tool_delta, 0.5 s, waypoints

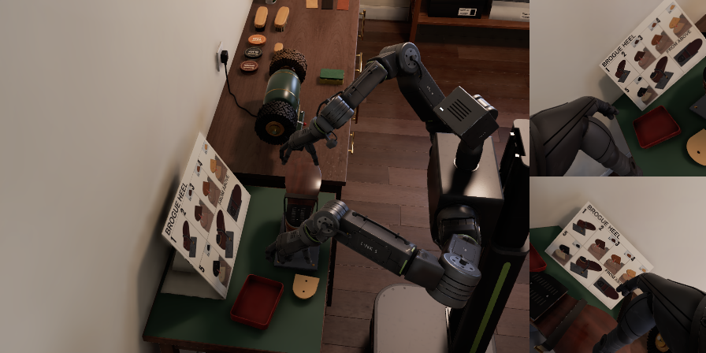R 74 1179 1302, 1 100 1, -99 0 15, 81, tips 13 -8 104, 20 85 106, 5 87 105, -8 34 56, -18 33 50. L 35 1203 967, 0 100 0, 99 0 -15, 81, tips 13 8 104, 20 -87 105, 5 -87 105, -8 -33 55, -18 -33 50. Base. Camera 1461, -2 69 72, 100 2 0

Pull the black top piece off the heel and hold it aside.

R619488547499501501500t500500500i500502500m500500500r500500500l500500500 L493500512500500500500t500500500i500500500m500500500r500500500l500500501 B500500500
